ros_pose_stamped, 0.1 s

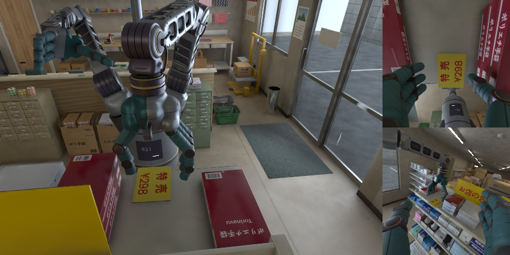R 435 -190 305, 85 51 -14, 53 -81 26, 202, tips 0 -119 232, 37 116 235, 0 116 235, -37 116 235. L 779 85 78, 2 1 -100, -4 -100 -1, 127, tips 0 79 232, 37 -76 235, 0 -76 235, -37 -76 235. Camera 1327 130 534, -85 9 -52, 11 99 -1
right_pose: {position: {x: 0.4348, y: -0.1902, z: 0.3053}, orientation: {x: -0.694, y: -0.297, z: -0.650, w: 0.090}}
right_gripper: {position: 0.2017}
right_thumb: {thumb_x: 0.0000, thumb_y: -0.1190, thumb_z: 0.2321}
right_index: {index_x: 0.0368, index_y: 0.1164, index_z: 0.2347}
right_middle: {middle_x: 0.0000, middle_y: 0.1164, middle_z: 0.2347}
right_ring: {ring_x: -0.0368, ring_y: 0.1164, ring_z: 0.2347}
left_pose: {position: {x: 0.7791, y: 0.0847, z: 0.0778}, orientation: {x: -1.000, y: 0.021, z: -0.011, w: 0.004}}
left_gripper: {position: 0.1274}
left_thumb: {thumb_x: 0.0000, thumb_y: 0.0794, thumb_z: 0.2323}
left_index: {index_x: 0.0368, index_y: -0.0763, index_z: 0.2347}
left_middle: {middle_x: 0.0000, middle_y: -0.0763, middle_z: 0.2347}
left_ring: {ring_x: -0.0368, ring_y: -0.0764, ring_z: 0.2347}

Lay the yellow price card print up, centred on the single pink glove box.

right_pose: {position: {x: 0.4347, y: -0.1902, z: 0.3054}, orientation: {x: -0.693, y: -0.299, z: -0.650, w: 0.091}}
left_pose: {position: {x: 0.7837, y: 0.0824, z: 0.0711}, orientation: {x: -1.000, y: 0.016, z: -0.002, w: 0.004}}
left_gripper: {position: 0.1277}
left_thumb: {thumb_x: 0.0000, thumb_y: 0.0788, thumb_z: 0.2322}
left_index: {index_x: 0.0369, index_y: -0.0767, index_z: 0.2347}
left_middle: {middle_x: 0.0000, middle_y: -0.0767, middle_z: 0.2347}
left_ring: {ring_x: -0.0369, ring_y: -0.0768, ring_z: 0.2347}
